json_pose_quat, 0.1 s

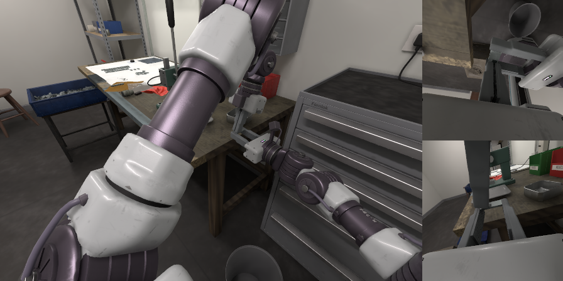R 535 417 91, 7 100 0, 100 -7 0, 36. L 518 404 101, -30 2 -95, -7 -100 0, 2. Camera 113 69 440, 54 61 -58, 75 -66 0
{"right": {"position": [0.535, 0.417, 0.091], "rotation": [0.483, -0.518, -0.481, -0.517], "gripper": 0.036}, "left": {"position": [0.518, 0.404, 0.101], "rotation": [0.006, -0.988, 0.035, 0.151], "gripper": 0.002}}

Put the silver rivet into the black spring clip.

{"right": {"position": [0.535, 0.416, 0.092], "gripper": 0.001}, "left": {"gripper": 0.000}}
